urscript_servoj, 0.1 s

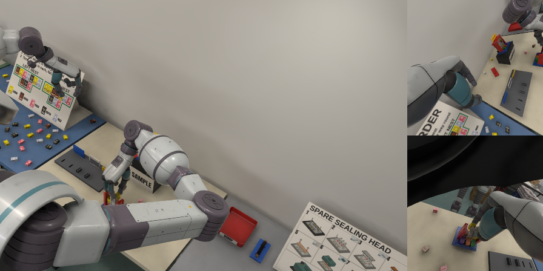R joints 78 31 -85 101 107 -97 -96, 469 -38 131, -6 -8 -100, -98 20 4, 0, tips 21 42 153, 24 70 155, 9 55 81. L joints 91 77 -80 112 92 -54 -7, 618 356 319, 0 0 -100, -76 65 0, 16, tips 22 -32 153, 23 -84 155, 9 -54 93. Torso joints 546. Base. Camera -224 -643 1274, 69 30 -66, 53 -83 17
servoj([1.3550, 0.5337, -1.4810, 1.7565, 1.8597, -1.6920, -1.6760]) # right
rq_move(255) # right
set_thumb([0.021, 0.042, 0.153]) # right
set_index([0.024, 0.070, 0.155]) # right
set_middle([0.009, 0.055, 0.081]) # right
servoj([1.5888, 1.3474, -1.3923, 1.9610, 1.6009, -0.9394, -0.1141]) # left
rq_move(220) # left
set_thumb([0.022, -0.032, 0.153]) # left
set_index([0.023, -0.084, 0.155]) # left
set_middle([0.009, -0.054, 0.093]) # left
set_torso([0.546])
set_base([0.000, 0.000, 0.0000])

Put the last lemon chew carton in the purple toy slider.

servoj([1.3446, 0.5353, -1.4816, 1.7515, 1.8516, -1.6804, -1.6724]) # right
set_thumb([0.022, 0.049, 0.151]) # right
set_index([0.025, 0.065, 0.153]) # right
set_middle([0.009, -0.055, 0.092]) # left
